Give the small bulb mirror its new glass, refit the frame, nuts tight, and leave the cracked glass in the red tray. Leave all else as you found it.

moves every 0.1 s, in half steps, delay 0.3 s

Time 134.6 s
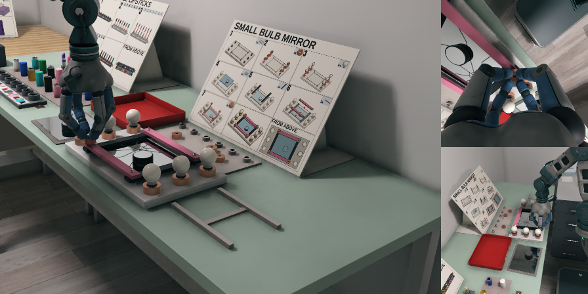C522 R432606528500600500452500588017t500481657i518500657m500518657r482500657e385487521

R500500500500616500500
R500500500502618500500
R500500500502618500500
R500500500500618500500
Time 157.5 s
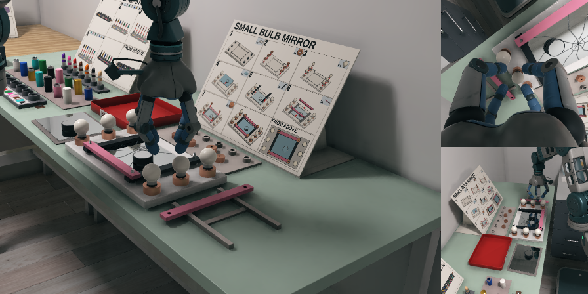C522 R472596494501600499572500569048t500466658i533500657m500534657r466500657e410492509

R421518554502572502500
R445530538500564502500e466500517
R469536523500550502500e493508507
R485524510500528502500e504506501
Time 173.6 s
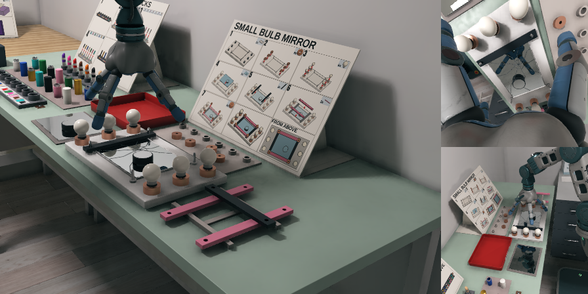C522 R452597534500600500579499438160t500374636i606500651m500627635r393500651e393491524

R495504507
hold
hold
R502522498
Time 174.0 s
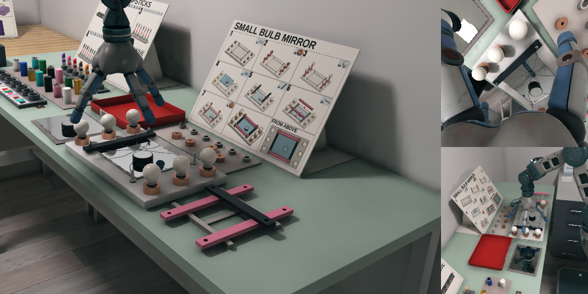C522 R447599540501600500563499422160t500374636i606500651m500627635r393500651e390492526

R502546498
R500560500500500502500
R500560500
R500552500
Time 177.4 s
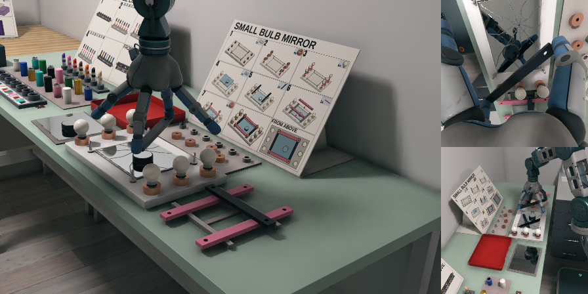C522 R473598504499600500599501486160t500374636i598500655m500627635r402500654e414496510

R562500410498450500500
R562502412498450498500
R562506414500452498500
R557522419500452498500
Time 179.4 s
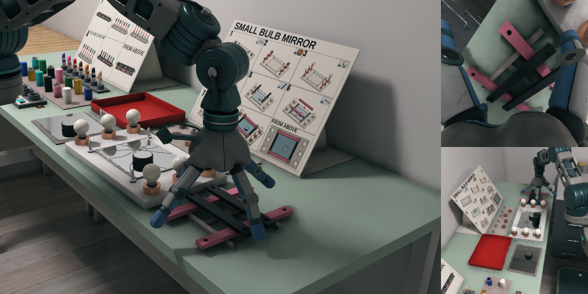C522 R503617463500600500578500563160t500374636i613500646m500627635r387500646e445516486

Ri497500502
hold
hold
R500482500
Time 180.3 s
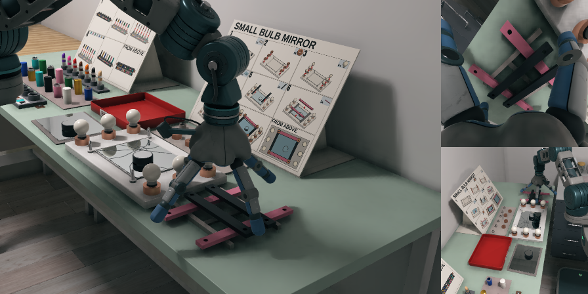C522 R503612463500600500578500563160t500374636i607500651m500627635r393500650e443513487

hold
R500500500
R498494500t500522516i481500507m500470520r520500507
R495472505500496500500t500545522i475500507m500454523r526500507
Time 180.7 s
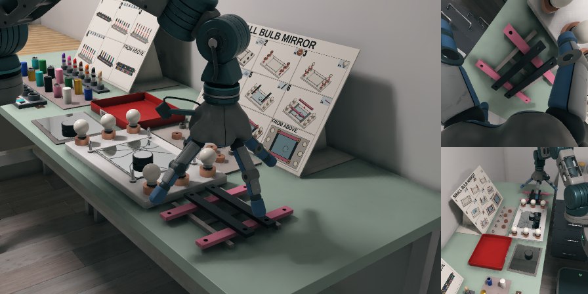C522 R503606463500600500578500563160t500374636i607500651m500627635r393500650e442511487

R488452516500490500500i477500505
R466452547500478500500t500526507i484500502r516500502
R445466579500468502500t500515501i487500500m500485501r514500500
R431482595500464502500t500512500i488500500m500488500r513500500
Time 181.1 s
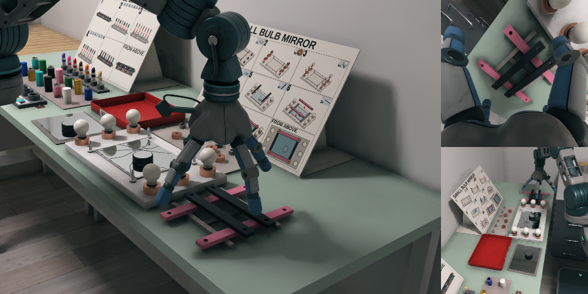C522 R502602464500600500577500564160t500405655i589500657m500597655r412500657e439508489

R427494595500464500500t500512500i488500500m500488500r512500500e432470560
R427500595500464500500t500512500i488500500m500488500r513500500e432476558
R427500597498464502500t500512500i488500500m500488500r513500500
R429500597498464502500t500512500i488500500m500488500r512500500
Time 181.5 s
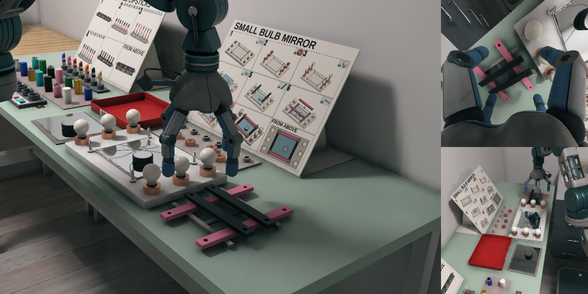C522 R490596480500600500560500580129t500427657i572500657m500575658r429500657e425499501

R431502595500464502500t500512500i488500500m500488500r512500500
R434510590500462502500t500512500i488500500m500488500r512500500
R443520579500464502500t500512500i488500500m500488500r512500500
R461534554500472502500t500511500i488500500m500488500r511500500
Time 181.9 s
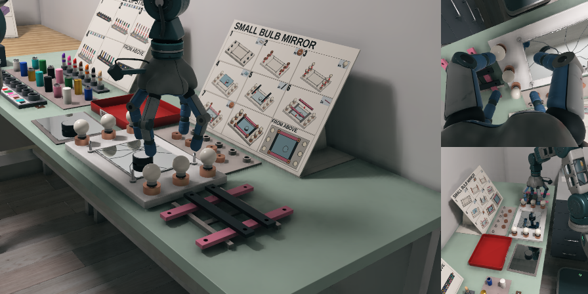C522 R474596501501600499536500593100t500442657i559500657m500561658r443500657e410494512

R480540527500480502500t500505500i495500500m500488500r505500500
R493528509500490500500t500504500i495500500m500495500r504500500
R498510502502496500500t500501500i499500500r501500500
Rt500506499i491500498m500493498r509500498
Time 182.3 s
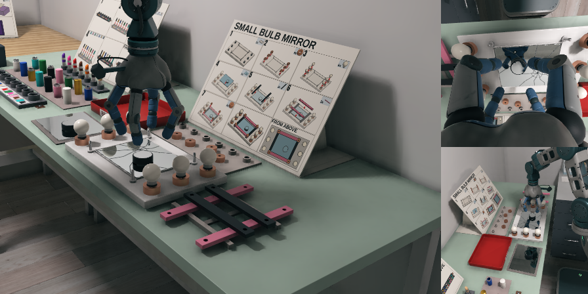C522 R463602515500600499513501599072t500457658i545500658m500548658r456500657e406494517

Rt500501500i499500500m500498500r501500500
Ri499500500m500498500
hold
R502510500
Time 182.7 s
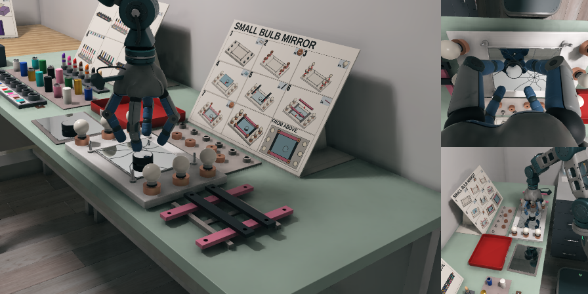C522 R462604515500600500509500600061t500461657i540500657m500541657r461500657e406494517

R502532500t500499500
R502546500
R500544500
R498530500
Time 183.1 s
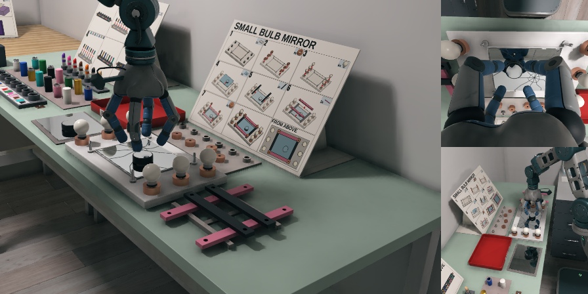C522 R463606515500600500509500600062t500460657i540500657m500541657r459500657e408495517

R498514500
hold
hold
Rt500505500i496500500m500495500r505500500
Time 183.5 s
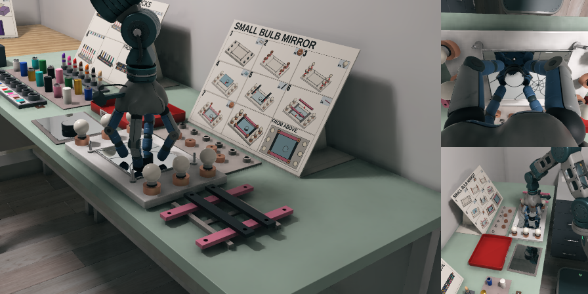C522 R463614515500600500510500600063t500459657i540500657m500541657r459500657e412498517

hold
Rt500505500i496500500m500495500
Rt500505500i496500500m500495500r505500500
Rt500505500i496500500m500495500r505500500
Rt500505500i496500500m500495500
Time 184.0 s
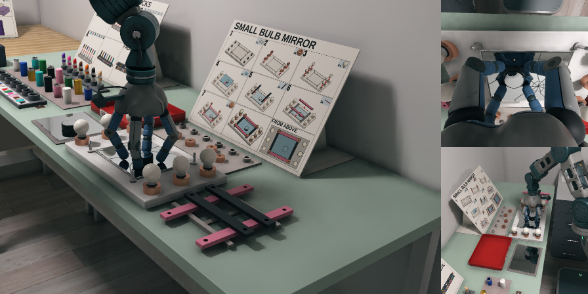C522 R463614515500600500510500600055t500463657i537500657m500537657r463500657e412498517

Rt500505500i496500500m500495500r505500500
Rt500505500i496500500m500495500r504500500
Rt500501500i496500500m500495500r505500500
Rt500499500i496500500m500500499r499500500
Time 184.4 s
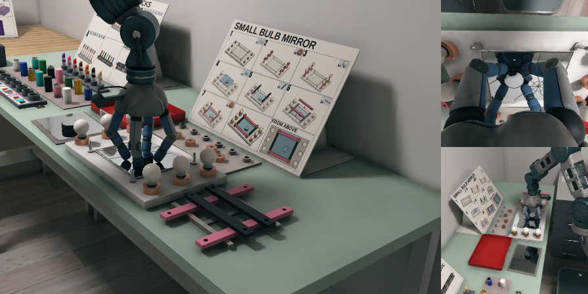C522 R463614515500600500510500600043t500469657i533500657m500532657r468500657e412498517

R500500500i496500501m500501500
Rt500502499i501500500m500499499r502500499
Rt500510496i489500495m500486495r514500495
Rt500515494i481500491m500478491r523500491
Rt500518492i474500487m500472487r528500487
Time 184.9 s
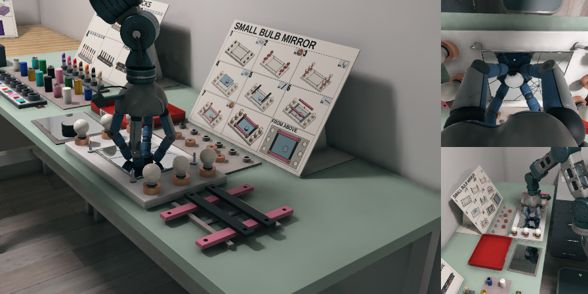C522 R463614515500600500510500600039t500471657i528500657m500529657r470500657e412497517

Rt500520491i472500485m500470485r530500485
Rt500519491
hold
R500496500
R500480500
R500458502t500516493i476500488m500474487r526500487
R499430506t500514494i479500490m500477489r523500489
R497412519500502500500t500516494i477500489m501475488r525500488
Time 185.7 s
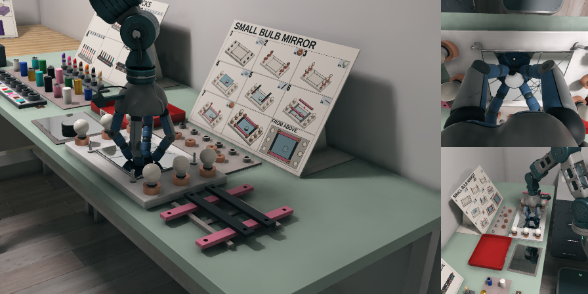C522 R463613515500600500510500600036t500472657i527500657m500528657r472500657e411497517

R492428556t500518492i474500487m501472485r528500486
R487458593t500520491i471500485m501469483r531500484e465498535
R484482611t500521490i470500483m501467482r532500482
R482494614m501468482
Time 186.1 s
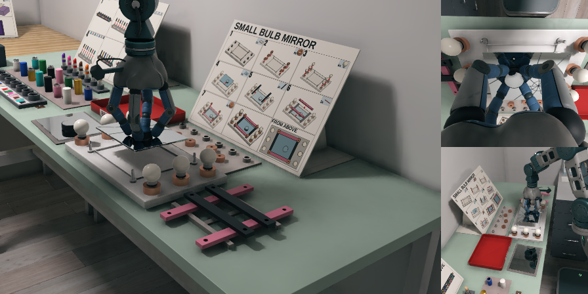C522 R462597521500600500511500599036t500472657i527500657m500528657r472500657e402491519

R486498613m501468482
R484500613
R482498616
R482498614
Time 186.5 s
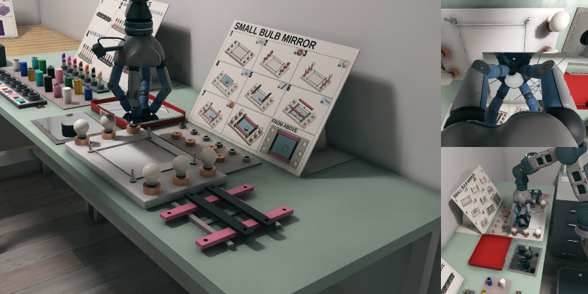C522 R458595545500600499511501599036t500472657i527500657m500527657r472500657e398493528

R484498613502502500500
R484500613
R484502613
R485508609i471500484m501467481r533500482e504538554
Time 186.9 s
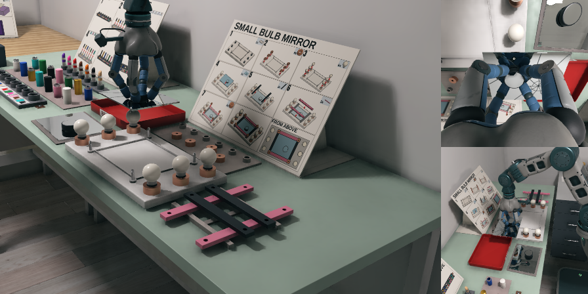C522 R454595570500600499511501599036t500472657i527500657m500527657r472500657e398497538

R487526593
R488544568
R495552537m501467481
R501548510m501467481
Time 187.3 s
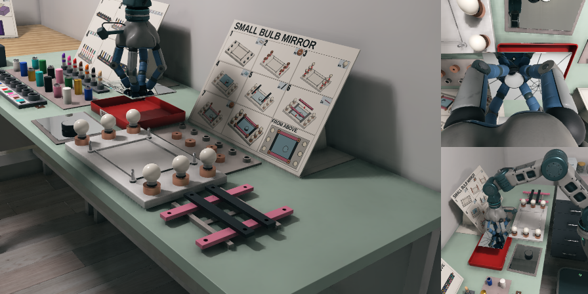C522 R450598593500600499512501599036t500472657i527500657m500527657r472500657e399504550

R502528498m501467481
Rm501467481
Rm501467481
Rm501467481
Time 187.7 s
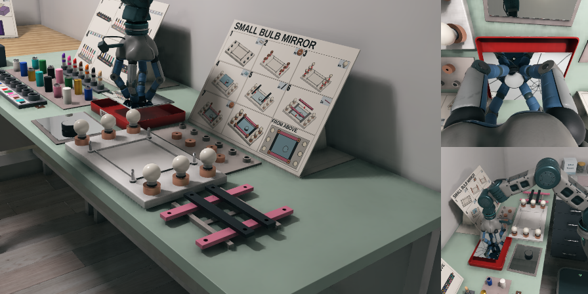C522 R449607597500600499512501599036t500472657i527500657m500527657r472500657e402509554

Rm501467481
Rm502467481
Rm502467481
R502498498m502467481
Rm502467481
Rm502467481
Rm502467481
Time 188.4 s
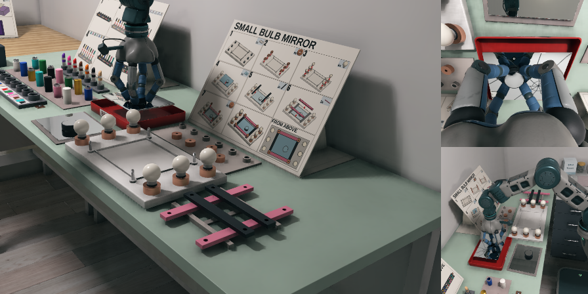C522 R449607597500600500511500599036t500472657i527500657m500527657r472500657e402509554

Rm502467481
R498508502500502500500i471500485m502467481
R497526507m502467481
R497538508m502467481
R499538504t500520491m502467481
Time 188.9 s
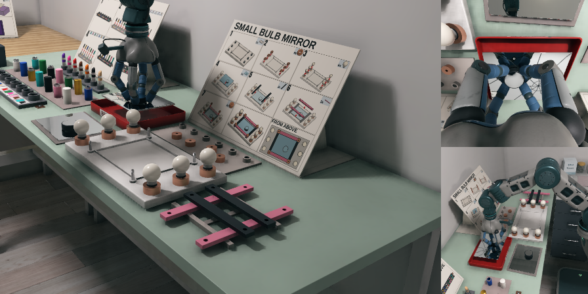C522 R449607597500600500512500599036t500472657i527500657m500527657r472500657e402510554

R500532500m502467481
R500524498m502467481
R500516500m502467481
Rm502467481
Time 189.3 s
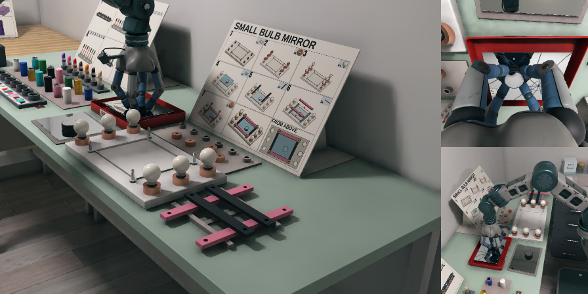C522 R449615598500600499512501599036t500472657i527500657m500527657r472500657e404513556

Rm502467481
Rm502467481
Rm502467481
R500502500t500511496i485500494m501482492r518500492
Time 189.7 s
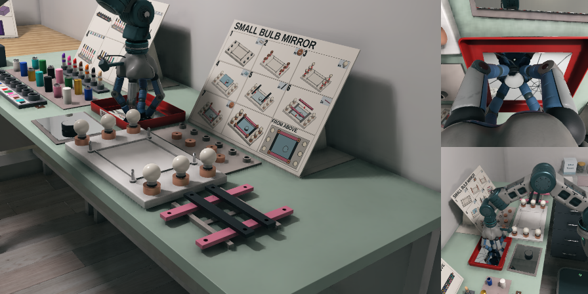C522 R449618598500600500512500599037t500472657i527500657m500528657r471500657e404514557

Rt500499500i501500500m500499500r501500500
Rt500498500i502500500m500502500r498500500
Rt500496500i504500500m500504500r496500500
R500490500t500490500i511500500m500511500r490500500
R500466500t500488500i512500500m500513500r488500500
R498434498t500492500i509500500m500509500r492500500
R493406495
R473408480500502500500
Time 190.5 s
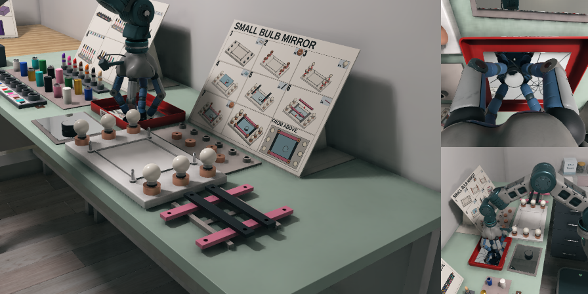C522 R449615598500600500512500599056t500462657i537500657m500537657r462500658e403513556

R439436456
R412466438498502500500e417448457
R401486431498504500500
R399498430
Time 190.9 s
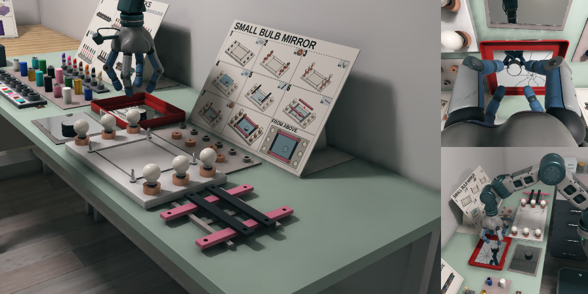C522 R442598594500600501513499599064t500459657i541500657m500541657r459500658e394501549

R399502430498504502500
R408514434
R419534445
R444548462498502500500
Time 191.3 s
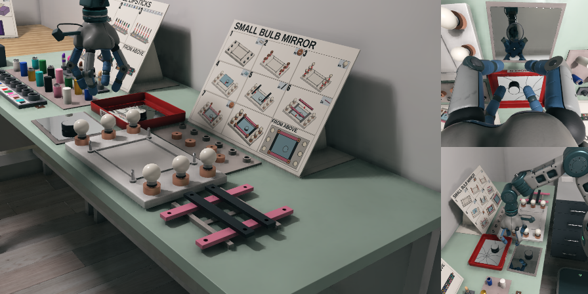C522 R421596578501600501516499599064t500459657i541500657m500541657r459500658e376492538

R475554481
R493542495
R500522500
R500504500
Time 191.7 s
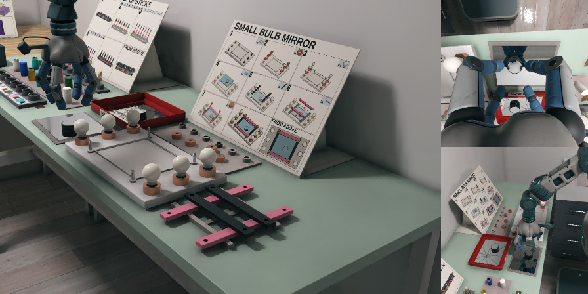C522 R409605570501600500517500599063t500459657i541500657m500541657r459500657e370490535

hold
hold
hold
R500522502
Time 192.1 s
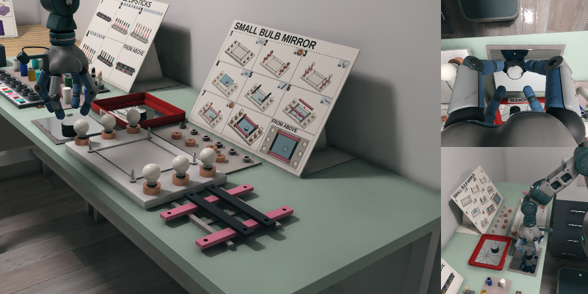C522 R409608570500600500517500599063t500459657i541500657m500541657r459500657e372491536

R501544506500500502500
R501548504e521526521
R502538502e516520516
R498520498
R500508500
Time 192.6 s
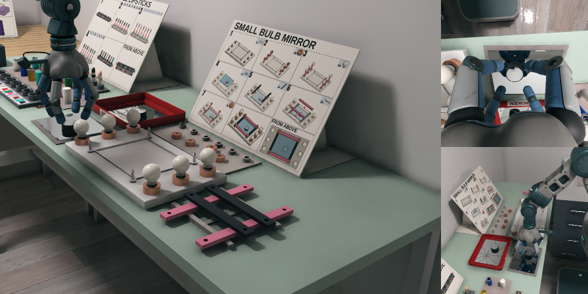C522 R410614571499600500517500599063t500459657i541500657m500541657r459500657e376495540

hold
hold
Rt500504500i496500500m500495500r505500500
hold
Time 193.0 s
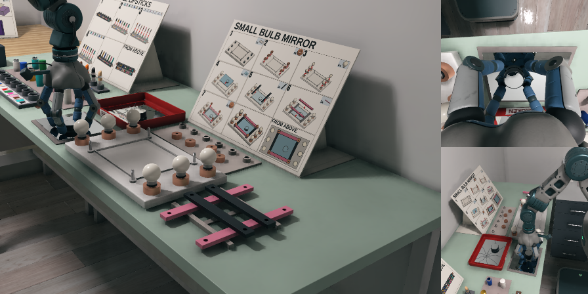C522 R410618571499600500517500599063t500459657i541500657m500541657r459500657e377496541

Rt500504500i496500500r505500500
Rt500504500i496500500m500495500r505500500
Rt500504500i496500500m500495500r505500500
Rt500504500i496500500r505500500
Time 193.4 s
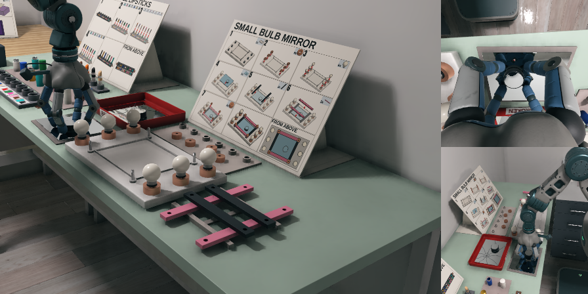C522 R410618571500600500517500599055t500463657i537500657m500537657r463500657e377496541

Rt500504500i496500500m500495500r505500500
Rt500504500i496500500m500495500r505500500
Rt500504500i496500500r501500500
Rt500504500i496500500m500495500r499500499
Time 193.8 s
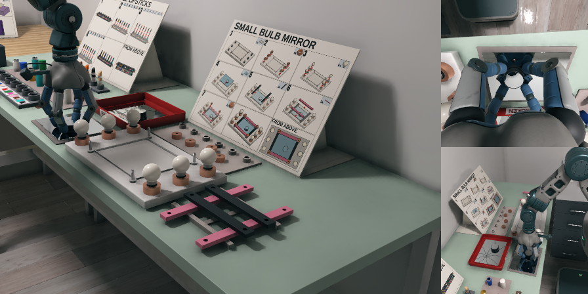C522 R410618571500600500517500599045t500467657i533500657m500532657r468500658e377496541

Rt500499500i496500500m500501500
Ri496500500
Rt500501500i501500500m500498499r501500500
Rt500511497i487500495m500484494r515500495
Rt500520492i474500487m500470486r528500488
Rt500525487i465500479m500463478r536500480
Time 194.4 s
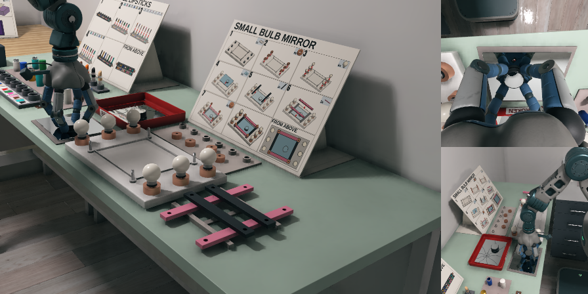C522 R409618571500600500517500599042t500469657i528500657m500530658r468500657e377496541

Rt500521489i469500482m500467481r532500483
Rt500516493i477500488m500474487r524500489
R500494500t500517492i475500487m500472486r526500487
R500476500t500520490i472500484m500469483r530500484
R500452498t500522489i468500482m500465480r533500482
R502420498t500523488i467500480m500464478r534500480
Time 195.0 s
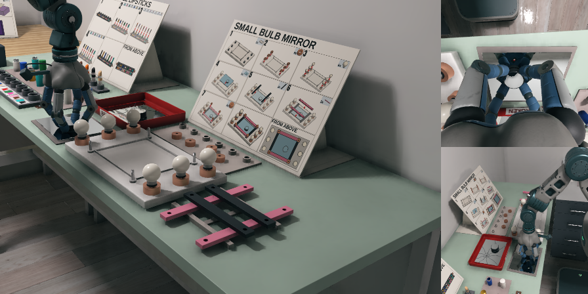C522 R410618571500600500517500599036t500472657i526500656m500527657r471500657e377496541

R507400493500498500500
R532414467
R558444439500498500500
R575472420
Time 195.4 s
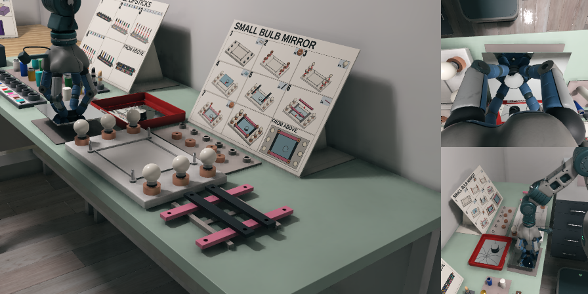C522 R410603570500600500517500599036t500472656i526500656m500527657r471500656e370490534

R581490414500498500500
R580498412498496500500
R580500412
R581498414500498500500e552510482
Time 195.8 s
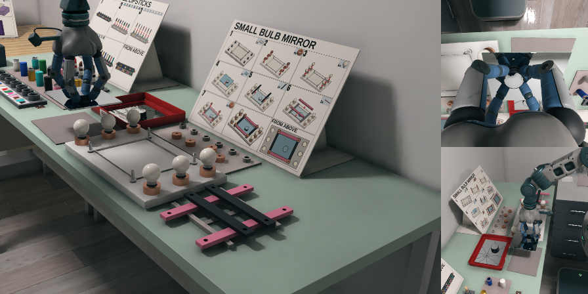C522 R425595555500600500515500599036t500472656i526500656m500527657r471500656e373487527

R581498414500498500500
R579498414500498500500
R581502414500498500500
R579510414500496498500
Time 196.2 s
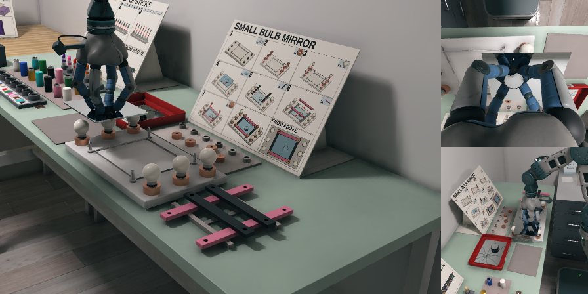C522 R442595537499600500513500599036t500473656i526500656m500527657r471500656e385488524

R571522421
R549546446
R525564474500500500500
R507560493
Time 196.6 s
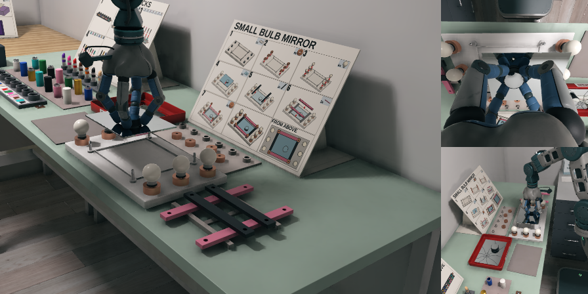C522 R459598519500600500510500599036t500473656i526500656m500527657r471500656e400491518

R500544500
R498522500500500498500
hold
hold
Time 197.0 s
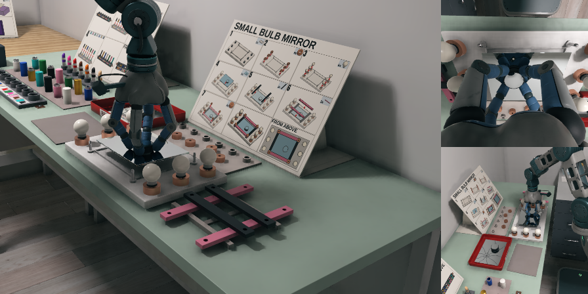C522 R463610515499600500510500599036t500473656i526500656m500527657r471500656e410496517

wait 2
R498500502
hold
R498504500t500522490i468501481m501463478
R500506500
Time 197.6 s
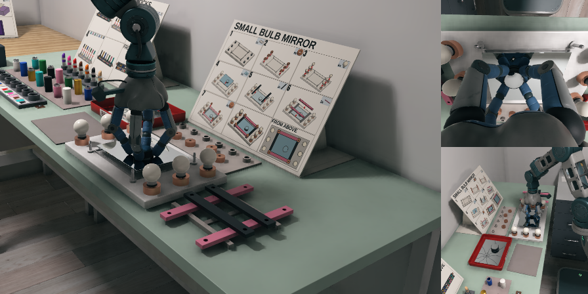C522 R463611515500600500510500599036t500473656i526500656m500527657r471500656e410496517

R500508500
R500508500
R500508500e502508500
R500508500e502508500
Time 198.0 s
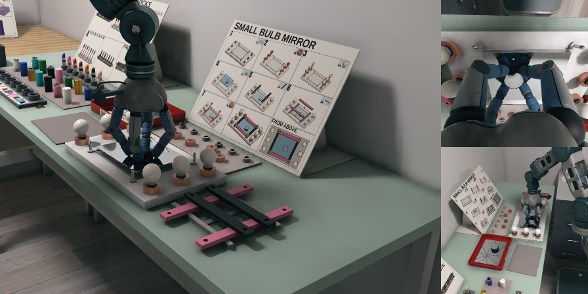C522 R462612516500600500510500599036t500472656i526500656m500527657r471500656e411497517

R500506500e500504500
Re502500500
hold
hold
